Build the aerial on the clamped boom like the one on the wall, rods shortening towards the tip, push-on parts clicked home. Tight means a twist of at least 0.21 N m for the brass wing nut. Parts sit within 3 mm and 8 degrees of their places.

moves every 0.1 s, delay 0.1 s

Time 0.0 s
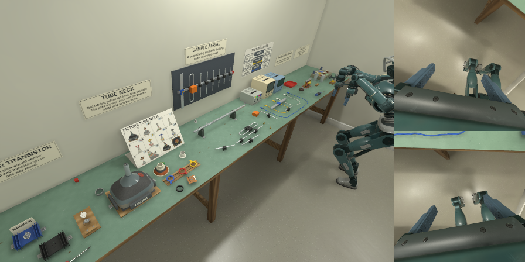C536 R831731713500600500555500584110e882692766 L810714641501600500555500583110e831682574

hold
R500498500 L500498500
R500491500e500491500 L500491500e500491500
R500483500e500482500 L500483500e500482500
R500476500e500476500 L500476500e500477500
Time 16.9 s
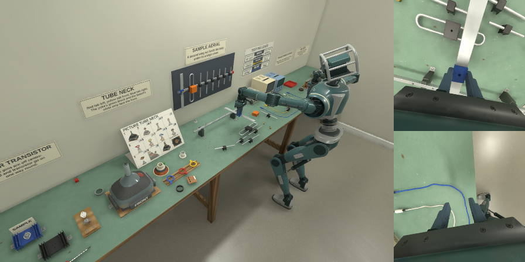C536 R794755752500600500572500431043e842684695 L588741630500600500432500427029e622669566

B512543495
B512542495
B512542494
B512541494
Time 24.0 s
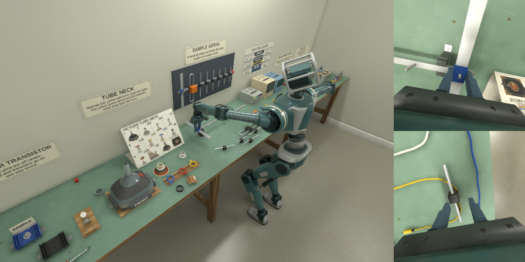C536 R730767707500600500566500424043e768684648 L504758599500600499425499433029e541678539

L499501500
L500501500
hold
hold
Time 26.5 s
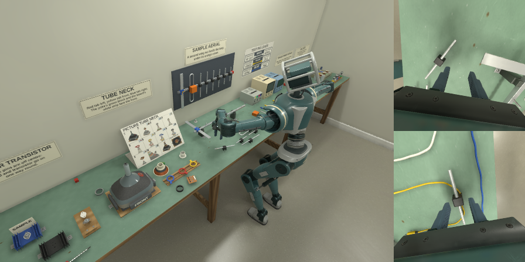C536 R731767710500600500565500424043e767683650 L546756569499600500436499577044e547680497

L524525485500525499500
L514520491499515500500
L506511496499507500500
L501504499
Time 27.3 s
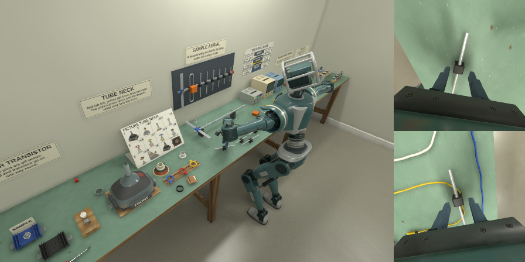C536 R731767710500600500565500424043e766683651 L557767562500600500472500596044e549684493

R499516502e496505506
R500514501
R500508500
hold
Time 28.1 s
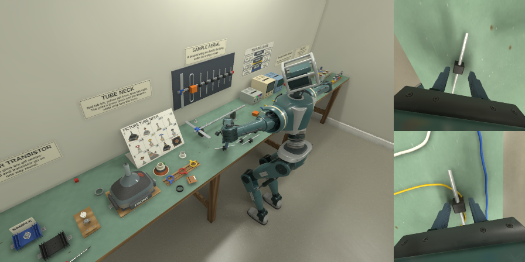C536 R730773711499600499566500425041e765685653 L557767562500600500472500596044e549685493

hold
hold
hold
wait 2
R499495500
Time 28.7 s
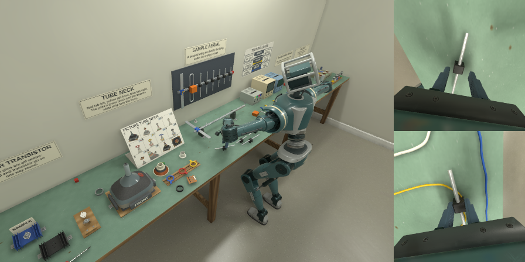C536 R730773711499600499566500425025e765685653 L557767562500600500472500596044e549685493

R499490500
R500487500
R500487500
R500488500
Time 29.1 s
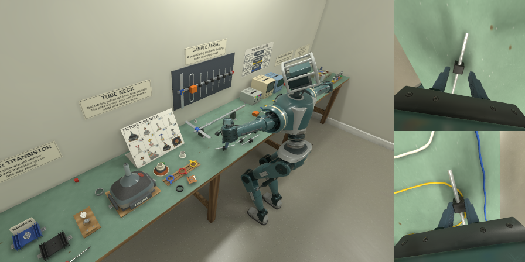C536 R730769711499600499566500425025e765684652 L557767562500600500472500596044e549685493

R500490500
R500494500
hold
hold
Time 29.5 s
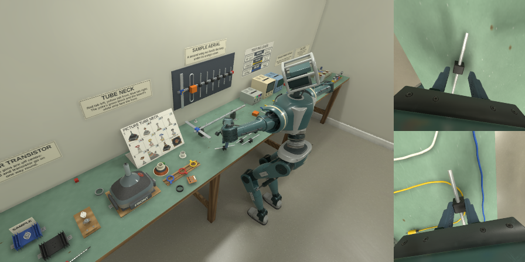C536 R730766711500600499566500425025e766684650 L557767562500600500472500596044e549685493

R500500500
R498499499
R490498498500497500500
R480498496500493500500
R467497493500488500500
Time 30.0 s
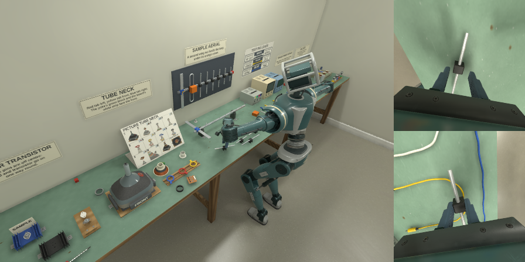C536 R726765710499600500569500428025e766684651 L557767562500600500472500596044e549685493

R457495490500486500500
R450493489500484500500
R448494489500483500500
R447494489500482500500
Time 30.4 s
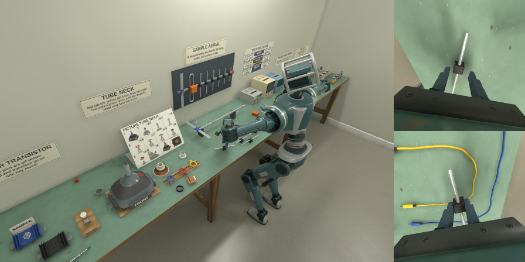C536 R710763706500600500582500443025e763685656 L557767562500600500472500596044e549685493

R447494489500482500500
R447493489500483500500
R447494489500483501500
R446493489500482501500e468502526
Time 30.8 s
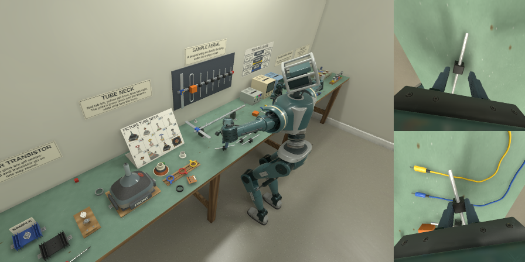C536 R687761701500600500594500465025e754687665 L557767562500600500472500596044e549685493

R448493488500482500500e465499525
R448493489500482500500
R448494489500483500500
R447494489500483500500
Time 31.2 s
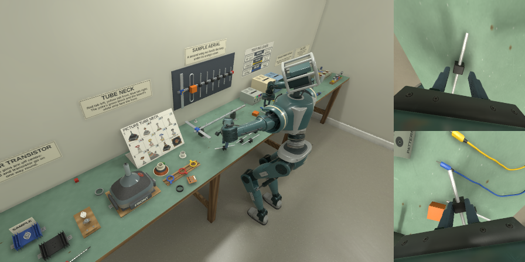C536 R666758697500600500600500491025e739687675 L557767562500600500472500596044e549684493

R447493488500483500500
R446493488500482501500
R447493489500482501500
R447494489500483500500
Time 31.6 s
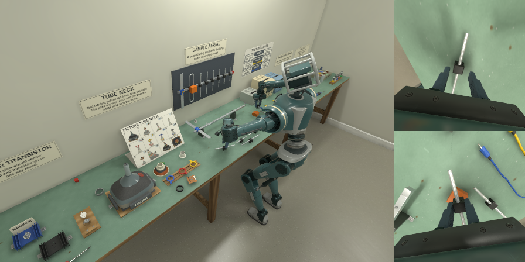C536 R641755691500600500598500520025e715688684 L557767562500600500472500596044e549684493

R447493489500483500500
R447493488500482500500
R447493489500482501500e449495498
R447494489500482501500e448497494
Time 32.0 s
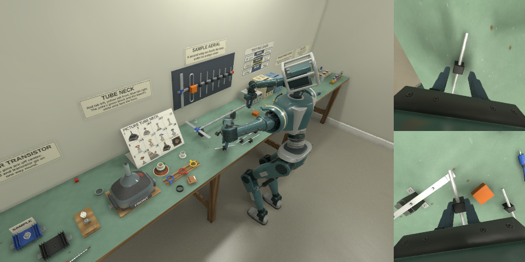C536 R619752686500600500590500544025e694688685 L557767562500600500472500596044e549684493

R448493489501483501500e450498491
R453495489501485500500
R458495491500486500500
R471501494500490501500
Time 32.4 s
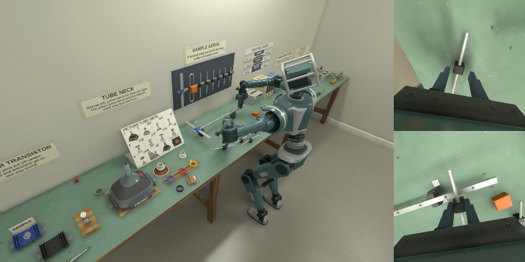C536 R599750681501600500577500563025e674687680 L557767562500600500472500596044e549685493

R485508497500495501500
R495508499
R499503500
hold
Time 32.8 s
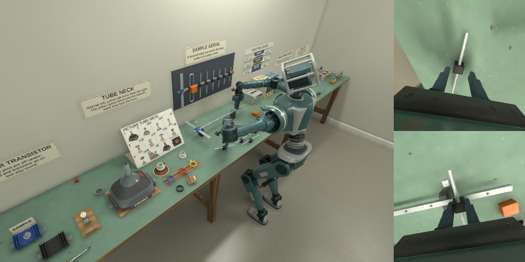C536 R595752681500600500574500567025e670689678 L557767562500600500472500596044e549685493

hold
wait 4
R499501500500499499500
R498501500
R497502499501499498500
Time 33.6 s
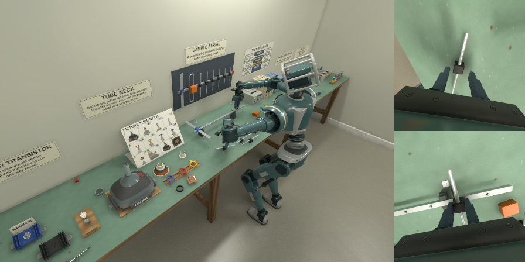C536 R594752681501600500574500567025e669689678 L557767562500600500472500596044e549685493

R498502500
R499504500
R501505500
R501506500
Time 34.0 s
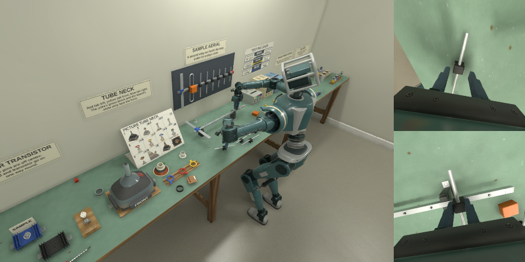C536 R594753681502600501574498568025e668689677 L557767562500600500472500596044e549685493

R500505500
R500505500
R500505500
R500506500
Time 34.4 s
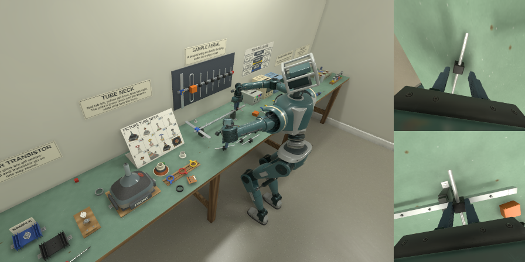C536 R594756680502600501574498568025e668690677 L557767562500600500472500596044e549685493

R500506500
R500506500
R500508500 L500500500
R500511500
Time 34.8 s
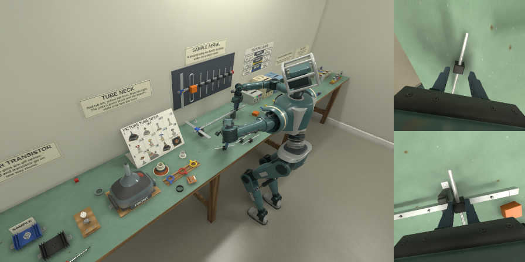C536 R594756680501600501574498568025e668691677 L557767562500600500472500596044e549685493

R501513500
R501515500
R501517500
R501519500
R501521501
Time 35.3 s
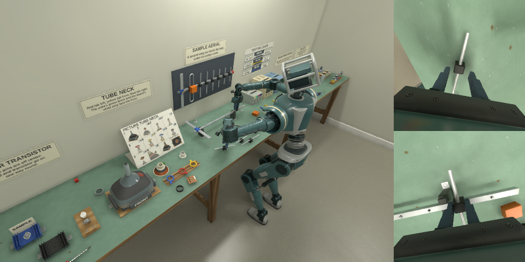C536 R594757680501600501574498567025e668691677 L557767562500600500472500596044e549685493

R499502501
hold
hold
hold
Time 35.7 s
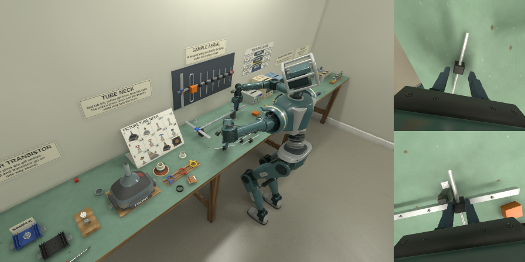C536 R594757680502600500574499567025e668691677 L557767562500600500472500596044e549685493

hold
hold
R500499501
R500497501
hold
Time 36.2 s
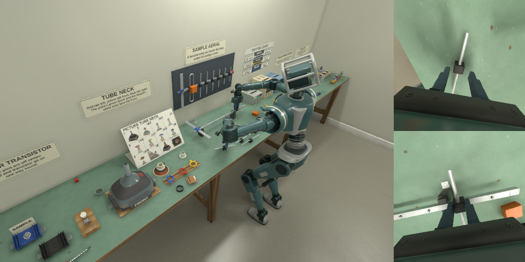C536 R594757680502600500574499567025e668691677 L557767562500600500472500596044e549685493

hold
hold
L500508499
L500515498
L500518498
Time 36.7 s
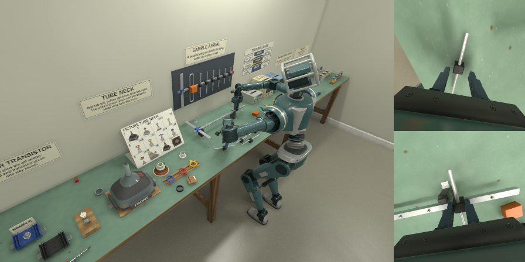C536 R594757680501600500574499567025e668691677 L557768562500600500472500596044e549685493

L500515498
L500509499
hold
hold
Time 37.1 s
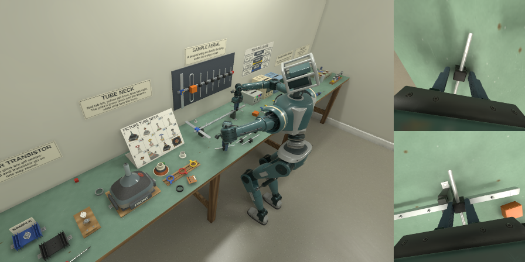C536 R594757680502600500574499567025e668691677 L557774561500600500471500596044e548686494

L500500500500500500472
hold
hold
hold
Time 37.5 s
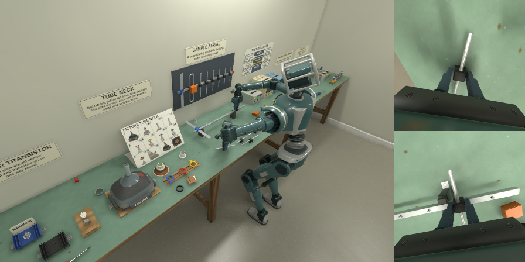C536 R594757680502600500574499567025e668691677 L557774561500600500471500596025e548686495

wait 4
R500500500500500500500
hold
hold
hold
R500500500500500500515
hold
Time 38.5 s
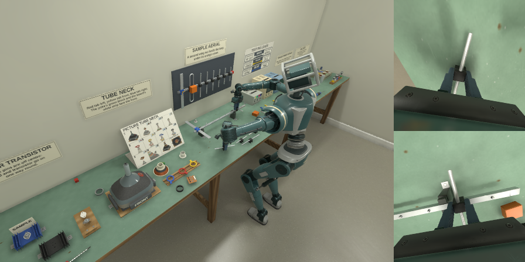C536 R594757680501600500574499567025e668691677 L557774561500600500472500596025e548686495

hold
hold
R501496500 L500496501
R501485500500501500500 L500487503
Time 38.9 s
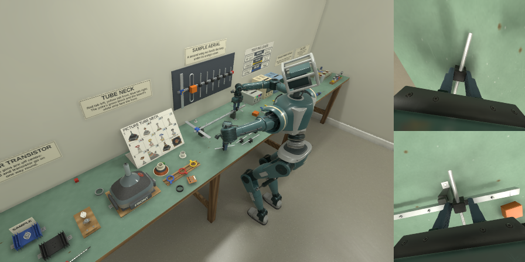C536 R594756680501600500574499567040e668691677 L557774561500600500472500596025e548686495

R507477501500507501497 L502480510500503501500
R522480503500520501500 L506481525500508500500
R537489505500532500500 L509485539500512500500
R546499507499541500500 L511488548500514500500
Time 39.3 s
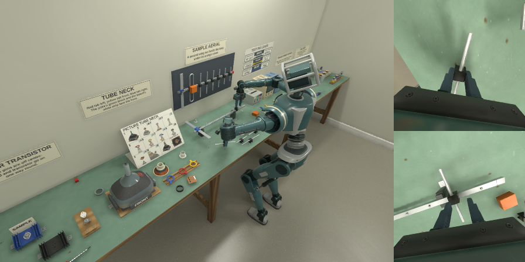C536 R600749681501600500585499552037e673687679 L558767568500600500479500598025e547685498

R549506507500544500500 L512490551500515500500e485491556
R551511507500546500500 L512490552500516500500e490491559
R551514507500546500500 L512490552501516500500e495491556
R552515507500546500500 L512490551501516500500e499493553
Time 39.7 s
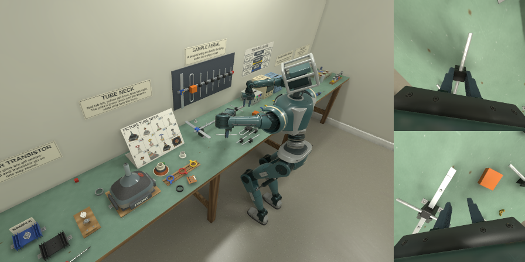C536 R620752684500600500600500491037e693688685 L563763590500600499501501600025e540681521

R549514506500543500500 L512490551501515500500e503493552
R546515506500540499500 L512491552500515500500e506495551
R536513505500533499500 L511490551500515500500
R524512503500522500500 L511490551500516500500
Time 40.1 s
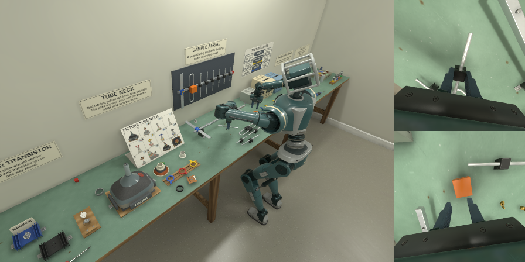C536 R642758687500600500574500433037e716690684 L568758614500600499526500597025e542678548

R512511501500512500500 L511491551501516501500
R505507501 L512491552501516501500
R501502501 L512490552501516500500
L511490551500515500500
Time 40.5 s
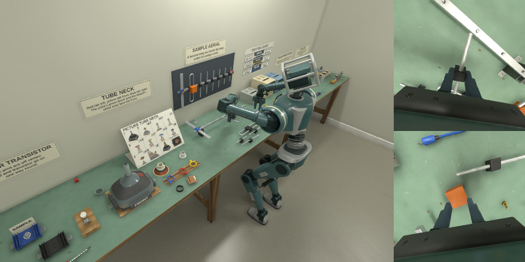C536 R645761688500600500566500425037e719691683 L573754636500600500547500588025e550679567

L511490551500515500500
L512491551501515500500
L511491550501515500500
L509491546501514501500
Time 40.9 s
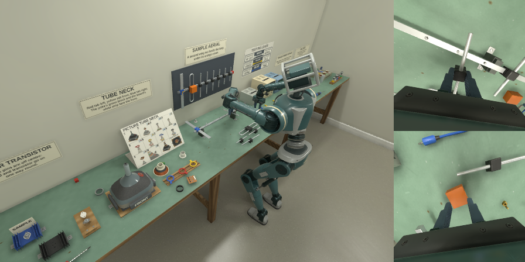C536 R645761688500600500566500425037e719691683 L577751654501600500563500577025e559681581

L508495537500511501500
L504503523501507501500
L501508511501504501500
L499506504
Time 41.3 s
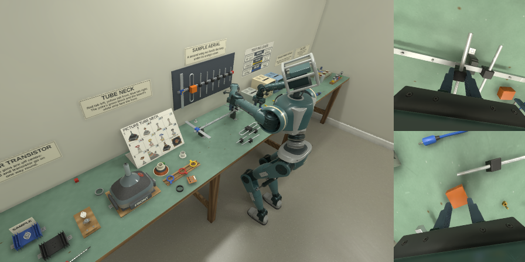C536 R645761688500600500567500425037e719691683 L580751668500600500574500567025e574685594

L500502501500500500500
hold
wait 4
L499500500
L499502500499500500500
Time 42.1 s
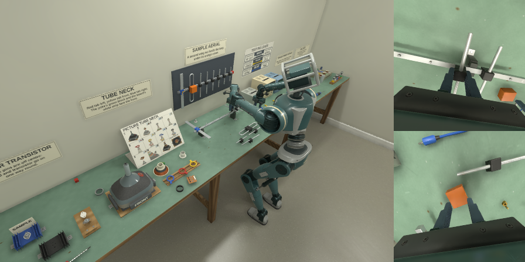C536 R645761688500600500567500425037e719691683 L580751668500600500574500567025e574685594

L499504500499500499500
L500506500
L500505500500500500500
L500506500
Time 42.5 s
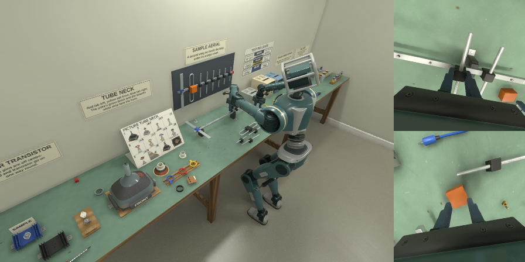C536 R645761688500600500567500425037e719691683 L580753668501600499574500567025e575686595

L500506500
L500506500
L500505500
L500505500
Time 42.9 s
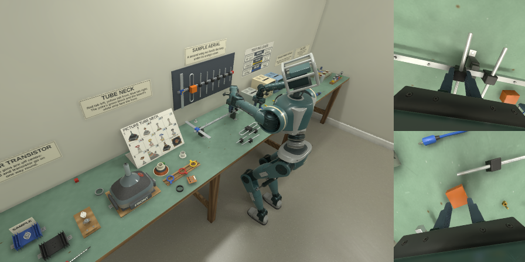C536 R645761688500600500567500425037e719691683 L580755668500600499574500567025e575688595

L500505500
L500505500
L500506500
L500505500
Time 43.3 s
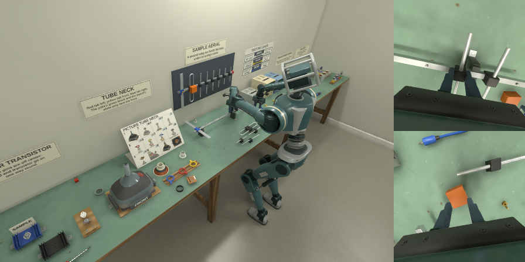C536 R645761688500600500567500425037e719691683 L580757668500600499574500567025e575688595

L500507500
L500510500
L500512500
L500514500
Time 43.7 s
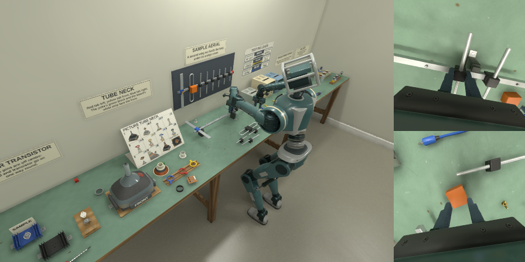C536 R645761688500600500567500425037e719691683 L580757668500600500574500567025e576689595

L500516500
L500518500
L500521499
L499502501
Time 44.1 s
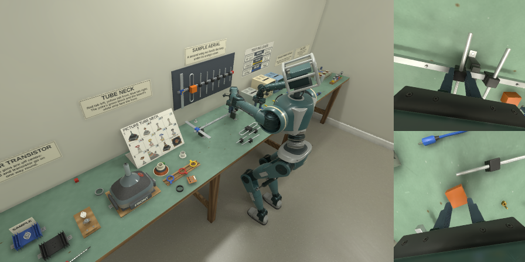C536 R645761687500600501567500425037e719691683 L580757668500600500574500567025e576689595

hold
L499501501
R500499500
hold
